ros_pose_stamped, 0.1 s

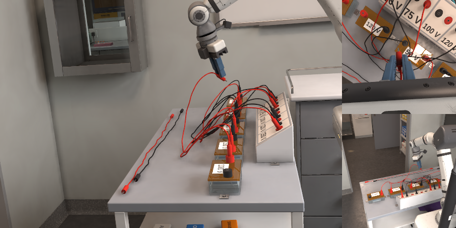R 550 -6 231, -24 -22 -95, -67 74 0, 12. Camera 351 1624 516, 22 -94 -25, -97 -21 -9
pose: {position: {x: 0.5499, y: -0.0057, z: 0.2315}, orientation: {x: 0.354, y: -0.921, z: 0.059, w: 0.153}}
gripper: {position: 0.0115}

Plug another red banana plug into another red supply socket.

pose: {position: {x: 0.5053, y: 0.0151, z: 0.2378}, orientation: {x: 0.289, y: -0.950, z: 0.036, w: 0.117}}
gripper: {position: 0.0000}
